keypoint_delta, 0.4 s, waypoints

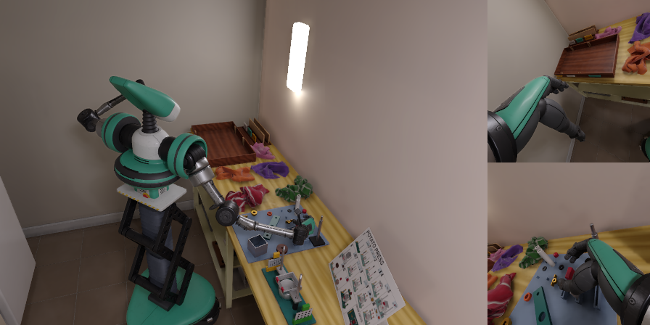R 326 1092 1271, -28 48 83, 95 -1 32, 43, tips 15 17 124, 23 76 125, 6 76 125, -10 40 66, -21 39 60. L -469 794 1834, 0 100 0, -50 0 -87, 96, tips 15 12 123, 21 -106 124, 4 -106 125, -13 -107 122, -28 -104 102. Base. Camera 2044, 2 52 86, 100 -4 0

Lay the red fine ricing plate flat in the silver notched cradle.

R500525500505501502497501498t500500500i500499499m500500500r500500500l500500500 L500500500500499501499500501 B500500500
